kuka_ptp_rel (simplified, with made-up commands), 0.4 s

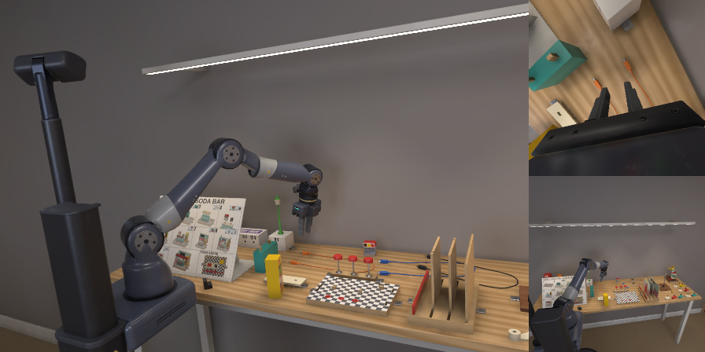R joints 35 59 47 13 77 -110, 581 -297 115, 7 22 -97, 95 -31 0, 29. Torso joints 592. Base. Camera -823 -947 618, 86 49 -18, 48 -87 -10

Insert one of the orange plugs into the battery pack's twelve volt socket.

PTP_REL {A1 -3.23, A2 10.61, A3 -14.69, A4 -2.17, A5 6.58, A6 -8.95}
